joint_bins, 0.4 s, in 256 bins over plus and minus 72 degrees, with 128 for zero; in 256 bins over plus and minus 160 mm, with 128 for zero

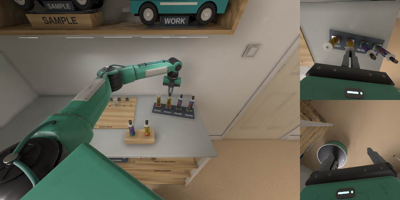R joints 11 78 -16 126 -102 93 -142, 413 -429 145, 0 0 -100, 0 -100 0, 110. L joints 84 31 -85 65 85 -89 -126, 745 242 165, 0 0 -100, 33 -94 0, 7. Torso joints 660. Base. Head 31 41. Camera 128 41 658, 64 38 -66, 51 -86 0

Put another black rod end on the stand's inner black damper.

128 128 128 128 128 128 128 255 129 128 126 128 129 129 120 57 128 128 128 128 128 128
